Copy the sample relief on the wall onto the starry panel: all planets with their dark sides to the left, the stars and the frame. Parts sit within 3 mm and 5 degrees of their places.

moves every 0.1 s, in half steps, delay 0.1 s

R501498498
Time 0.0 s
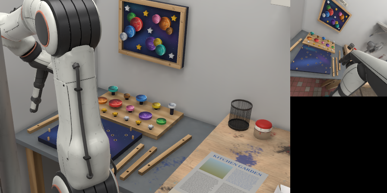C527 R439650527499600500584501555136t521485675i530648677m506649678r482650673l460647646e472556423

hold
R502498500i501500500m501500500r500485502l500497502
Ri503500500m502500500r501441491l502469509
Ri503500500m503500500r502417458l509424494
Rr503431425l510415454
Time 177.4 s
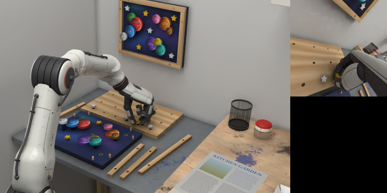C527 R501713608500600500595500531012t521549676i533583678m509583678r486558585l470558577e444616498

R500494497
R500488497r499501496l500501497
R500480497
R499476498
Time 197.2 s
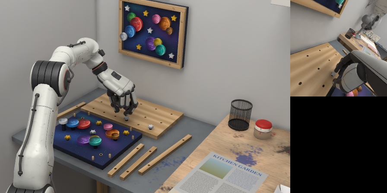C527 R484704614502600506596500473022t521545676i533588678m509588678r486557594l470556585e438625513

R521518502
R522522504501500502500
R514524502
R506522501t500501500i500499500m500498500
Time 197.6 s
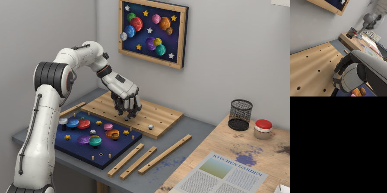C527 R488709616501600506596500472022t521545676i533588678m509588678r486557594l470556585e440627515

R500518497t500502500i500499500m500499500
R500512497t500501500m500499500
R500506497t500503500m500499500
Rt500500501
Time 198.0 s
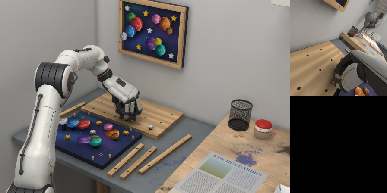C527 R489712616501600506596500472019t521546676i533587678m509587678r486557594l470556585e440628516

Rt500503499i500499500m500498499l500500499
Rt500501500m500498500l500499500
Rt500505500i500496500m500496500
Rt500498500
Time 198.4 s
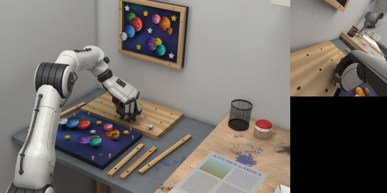C527 R489713616501600506596500472016t522548676i533586678m509585678r486557594l470555584e440628516

Ri500496500m500501500l500501500
Rt500505498i500500499m500499499
Rt501511498i500498499m500497499r500501496l501501497
Rr500500496l501501496
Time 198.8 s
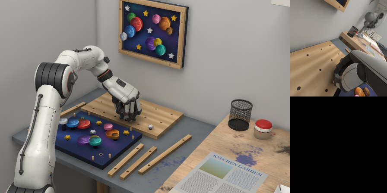C527 R489713616501600506596500472014t521548676i534584678m509584678r486557593l470556584e440628516

Ri499496499m499495498r500500496
Rr499500496l501501496
Rt500506498r499500496
Rt500507498r500501496l500501497
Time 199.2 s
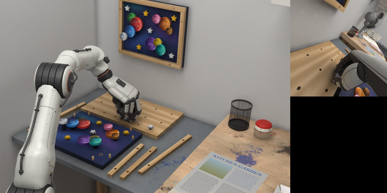C527 R489713616501600506596500472012t522550676i533584678m508584678r486557588l470557579e440628516

R500492497r500501496l500501497
R500488497
R500482497t500508498r500501496l500501497
R500478497i499495498m500495498l500501497
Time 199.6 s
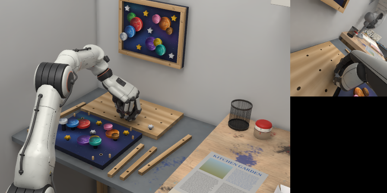C527 R488711616501600506596500472012t522550676i533584678m508584678r486558583l469558576e440628515

R500474497t500509497r499501497l500501497
R499476498r499502498
R480484500
R456490500t501510497r500502499
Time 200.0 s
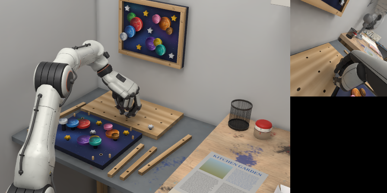C527 R487707616501600506596500472012t521550676i533584677m508584678r486560580l469559572e440627515

R427492501500498500500m500494498
R408490502t501511497
R398492502500498500500
R397496500500496500500
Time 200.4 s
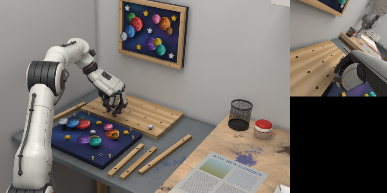C527 R471705616502600506596500473012t521550676i533584677m509583678r486561579l469559572e435626514

R402500501498496501500
R408502502498496501500
R422506501
R436506499
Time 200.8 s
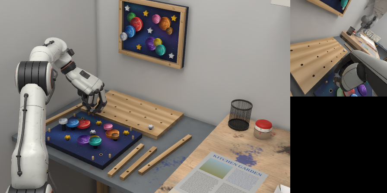C527 R450706617502600506597499476012t521550676i533584677m509583678r486561579l469559572e427626514

R456506500500498503500
R473502500
R489500498
hold
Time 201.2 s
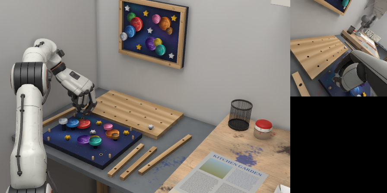C527 R442707617502600506597500477012t521550676i533584677m509583678r486561579l469559572e423627515

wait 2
R494498499
R493500500
R493504500
R493508500
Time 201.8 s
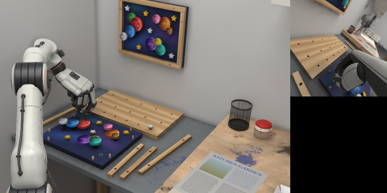C527 R442707617501600506597500476012t521550676i533584677m509583678r486561579l469559572e423628515

R494510499
R493512497
R493512497
R494510499499498498500
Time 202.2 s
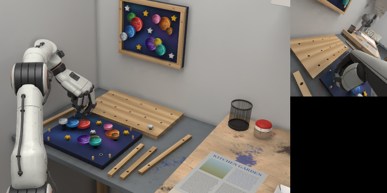C527 R441708617501600506597501476012t521550676i533584677m509583678r486561579l469559572e423628516

R494512499
R493514497t500511497m500493497
R493514497
R497500500500500500500
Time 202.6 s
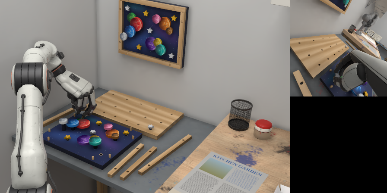C527 R441710618501600506597501477012t521550676i533584677m509583678r486561579l469559572e423628516

R494498499
hold
hold
hold
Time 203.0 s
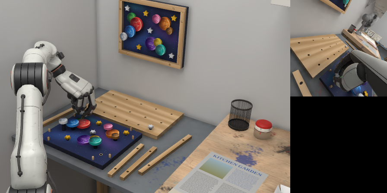C527 R441710617501600506597500477012t521550676i533583677m509583677r486561579l469559572e423628515

hold
hold
R493500500500498500500
R493502500
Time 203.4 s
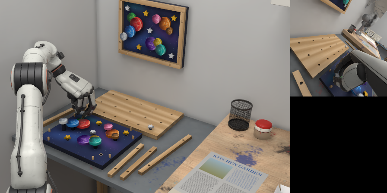C527 R442710617501600506597500477012t521550676i533583677m509583677r486561579l469559572e423628515

hold
R493504500
R493506500
R493508497
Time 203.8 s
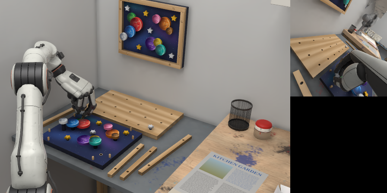C527 R442710618501600506597501477012t521550676i533583677m509583677r486561579l469559572e423628516

R493512497
R493516497
R499498498500500500500i500497500
R496496498
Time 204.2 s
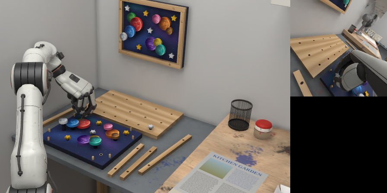C527 R441710618501600507597500477012t521550676i533583677m509583677r486561579l469559572e423628515

hold
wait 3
R494498499
R493498500500500500500
R493500500t500510497m500494497
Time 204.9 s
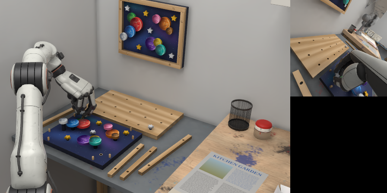C527 R442710617501600506597500477012t521550676i534584678m509583678r486561579l469559572e423628515

R493504500t500507498i499497499m500495498
R494508502
R494510499
R494514499
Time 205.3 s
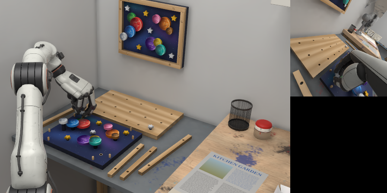C527 R441710617501600507597501477012t521550676i534584678m509583677r486561579l469559572e423628516

R494514499
R494514499
Rt501509498
R494508499t501508498
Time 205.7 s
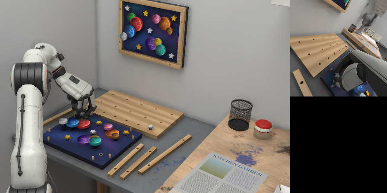C527 R441712617501600507597501477012t521550676i533584678m509583677r486561579l469559572e422628516

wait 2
Rt500508498
R494508499
R494510499
R494512499
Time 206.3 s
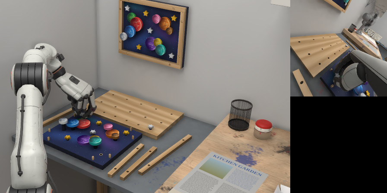C527 R441712617501600507597501477012t521550677i533584678m509583677r486561579l469559572e422628516

R494512499
hold
Rt501510497
Rt501508498
